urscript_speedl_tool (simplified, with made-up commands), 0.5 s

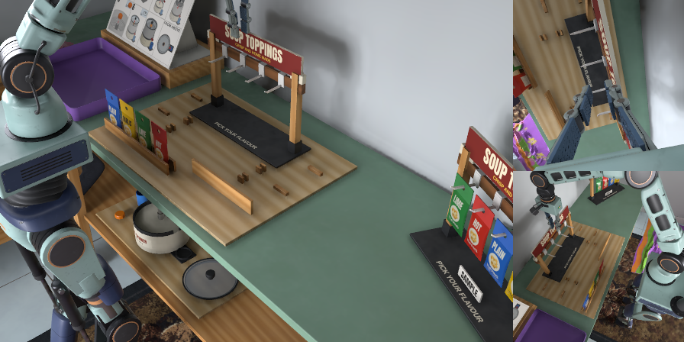R -45 705 1610, 7 100 6, 74 -9 67, 24. Base. Camera 1050, 0 59 80, 100 0 0

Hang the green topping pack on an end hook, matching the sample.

speedl(in_tool([0.067, -0.249, 0.088, 0.07, -0.01, 0.02]), a=5)
rq_move(210)
set_base([0.000, 0.000, 0.000])
